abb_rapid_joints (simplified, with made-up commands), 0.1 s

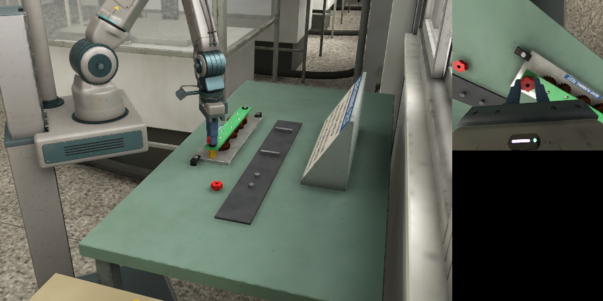R joints -9 34 -43 138 56 28 103, 354 -163 72, 0 0 -100, 8 100 0, 27. Torso joints 594. Base. Camera -75 -1343 632, 34 84 -43, 93 -37 0
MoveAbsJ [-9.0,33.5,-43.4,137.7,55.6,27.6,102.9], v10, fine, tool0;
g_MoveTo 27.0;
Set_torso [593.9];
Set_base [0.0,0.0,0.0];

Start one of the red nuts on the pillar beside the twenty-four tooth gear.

MoveAbsJ [-8.6,33.5,-43.0,137.7,55.5,27.4,102.0], v20, fine, tool0;
g_MoveTo 17.0;
